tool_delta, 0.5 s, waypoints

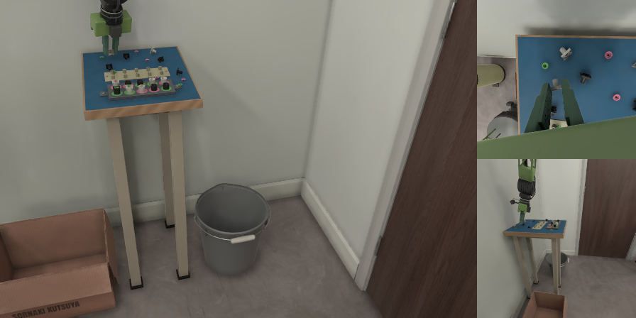R -386 574 1358, -20 95 24, 83 4 56, 19. Camera 1401, 2 58 81, 100 -4 0

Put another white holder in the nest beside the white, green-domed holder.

R386496437508441519495
